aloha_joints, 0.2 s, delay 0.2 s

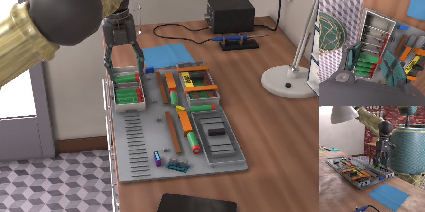R joints 123 3 74 99 -64 -73 -6, 593 248 70, 9 1 -100, 99 7 9, 64. Torso joints 493. Camera 619 -1033 713, 4 86 -51, 100 -6 -2
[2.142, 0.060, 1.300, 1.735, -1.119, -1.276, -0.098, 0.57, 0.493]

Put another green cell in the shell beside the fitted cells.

[2.140, 0.059, 1.296, 1.736, -1.120, -1.274, -0.096, 0.50, 0.493]
